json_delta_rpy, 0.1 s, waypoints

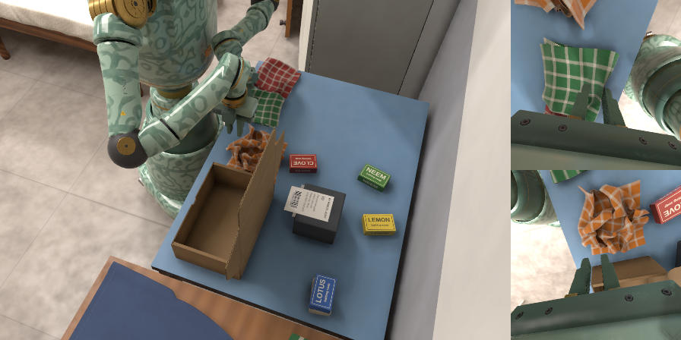R 328 -246 138, -1 0 -100, 100 0 -1, 18. L 283 -39 27, 28 -1 -96, -96 1 -28, 22. Base. Camera 638 -946 1063, -19 53 -83, 94 34 0

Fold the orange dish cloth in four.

{"right": {"position": {"x": 0.2, "y": -0.2, "z": -0.4}, "rotation": {"roll": 0.1, "pitch": -0.5, "yaw": 0.0}}, "left": {"position": {"x": -11.1, "y": 0.3, "z": 7.1}, "rotation": {"roll": 0.0, "pitch": 4.3, "yaw": 0.0}}, "base": {"forward": -0.1, "left": 0.1, "turn_left": 0.0}}
